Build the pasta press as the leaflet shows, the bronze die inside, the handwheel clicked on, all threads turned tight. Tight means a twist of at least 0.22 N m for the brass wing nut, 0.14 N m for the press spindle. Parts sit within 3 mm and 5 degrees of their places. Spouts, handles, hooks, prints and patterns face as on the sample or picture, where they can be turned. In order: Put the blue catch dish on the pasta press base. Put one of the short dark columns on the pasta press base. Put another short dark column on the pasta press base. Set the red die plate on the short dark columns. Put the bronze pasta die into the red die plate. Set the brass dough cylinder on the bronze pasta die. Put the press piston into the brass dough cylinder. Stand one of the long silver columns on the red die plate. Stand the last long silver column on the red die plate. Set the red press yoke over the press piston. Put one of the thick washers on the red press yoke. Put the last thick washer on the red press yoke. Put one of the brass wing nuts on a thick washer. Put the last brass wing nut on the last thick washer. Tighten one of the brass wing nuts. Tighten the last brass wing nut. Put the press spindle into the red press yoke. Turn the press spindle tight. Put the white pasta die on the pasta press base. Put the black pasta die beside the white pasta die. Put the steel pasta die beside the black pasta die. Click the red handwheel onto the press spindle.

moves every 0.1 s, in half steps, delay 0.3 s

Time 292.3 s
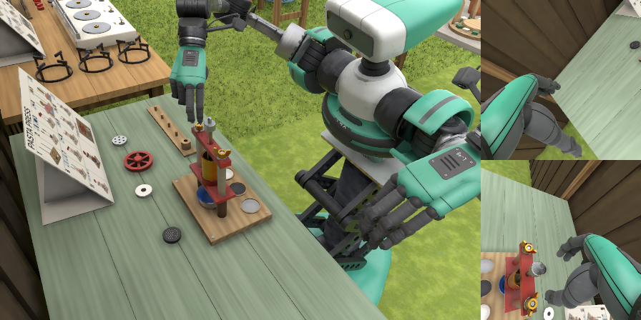C542 R477627434500600500495500400062t515508624i524585625m506585625r490541566l479540559e496604535 L562603335500600500597500525096t515512623i521394624m504394625r487393622l472396602e625626349

R432580514e489532497
R433584512500498500500e490530496
R436586512500496500500e492534494
R442590512e490540493
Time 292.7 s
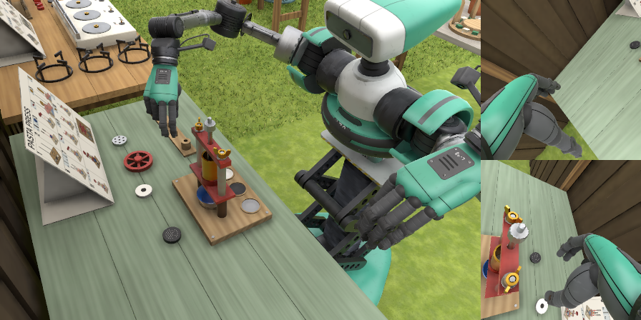C542 R461641438500600499497499400063t515508624i524585625m506586625r490541566l479539560e493612535 L562603335501600500597500525096t515512623i521394624m504394625r487393622l472396602e624626349

R446588511497498500500e490536490
R449592511499498501500e492538489
R450594509499498501500e490536482
R455598508499498501500
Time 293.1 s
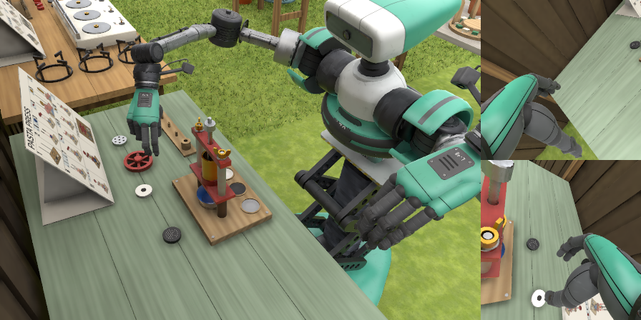C542 R448659440501600499499499400063t515508624i524585625m506586625r490541566l479539560e491619534 L561603335501600500597500525096t515512623i521394624m504394625r487393622l472396602e624626349

R460598508499498501500
R469598508499498501500
R477592505
R487576501500498500500
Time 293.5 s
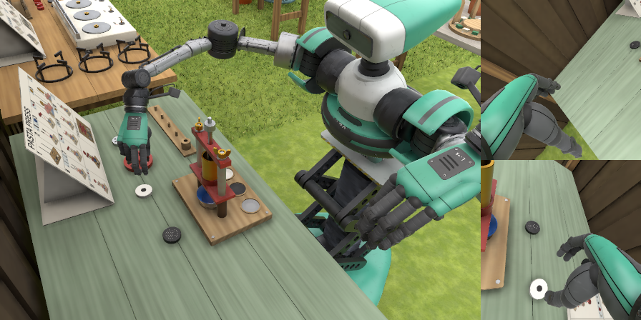C542 R438678442501600498500498400063t515508624i524585625m506586625r490541566l479539560e489626530 L562603335501600500597500525096t515512623i521394624m504394625r487393622l472396602e624626349

R496554501500498500500
R500524500
hold
hold
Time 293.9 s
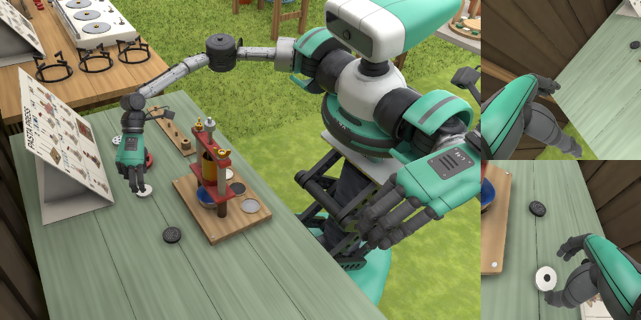C542 R434696443501600498502498400063t515508624i524585625m506586625r490541566l479539560e489636526 L562603335501600500597500525096t515512623i521394624m504394625r487393622l472396602e624626349

hold
R499518501t500501500i500498500m500499500e500500497
R499534501t500503500
R499540501499500501500t500508500i499496501m500496500r500500498l500500499
